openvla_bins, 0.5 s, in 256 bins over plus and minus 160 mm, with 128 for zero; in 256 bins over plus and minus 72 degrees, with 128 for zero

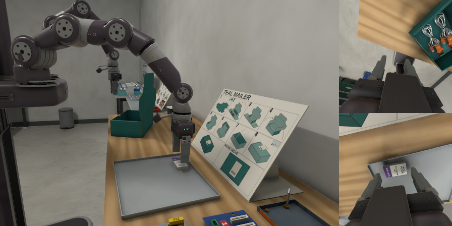R 39 147 723, -3 98 22, 27 22 -94, 84. L -346 -131 1249, -2 97 23, 45 21 -87, 51. Base. Camera 355, 3 -97 -22

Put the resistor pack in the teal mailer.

129 148 133 128 128 128 228 128 128 128 128 128 128 139 128 128 128
